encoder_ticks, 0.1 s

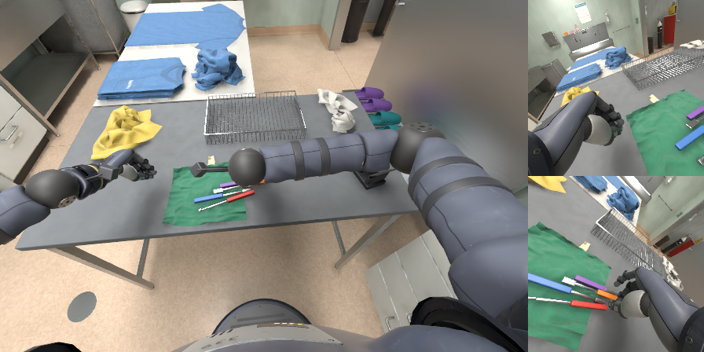R joints 72 19 -94 109 34 -91 97, 484 3 912, -1 -1 -100, 100 -8 -1, 12, tips 16 43 124, 21 89 125, 4 50 125, -13 54 122, -28 57 109. L joints 26 72 -46 117 42 -33 59, 520 271 938, 19 -37 -91, -98 0 -20, 0, tips 14 -43 123, 22 -52 126, 4 -50 125, -13 -51 122, -27 -53 109. Torso joints 736. Base. Head -6 54. Camera 123 -7 1438, 58 -6 -81, -10 -99 0
2862,2261,975,3293,2432,1008,3151,12,16,43,124,21,89,125,4,50,125,-13,54,122,-28,57,109,2347,2873,1530,3377,2527,1677,2725,0,14,-43,123,22,-52,126,4,-50,125,-13,-51,122,-27,-53,109,736,0,0,2048,1982,2666

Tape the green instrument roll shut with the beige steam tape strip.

2861,2262,975,3293,2429,1007,3155,12,15,42,124,21,85,125,4,50,125,-13,51,122,-28,53,109,2347,2873,1530,3377,2527,1678,2725,0,15,-45,123,21,-49,125,4,-49,125,-13,-51,122,-27,-53,109,736,0,0,2048,1980,2665
